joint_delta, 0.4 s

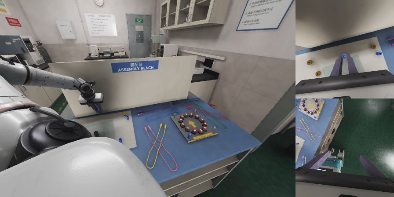R joints 150 32 -101 85 -39 115 -120, 335 -164 525, 0 0 -100, 0 -100 0, 128. L joints 50 127 -87 101 -88 40 44, 171 736 122, 17 34 -93, 90 -45 0, 19. Torso joints 404. Base. Head 54 32. Camera 123 72 575, 50 68 -53, 81 -59 0

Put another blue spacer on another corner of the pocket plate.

L474422605557437540511481 B500500500
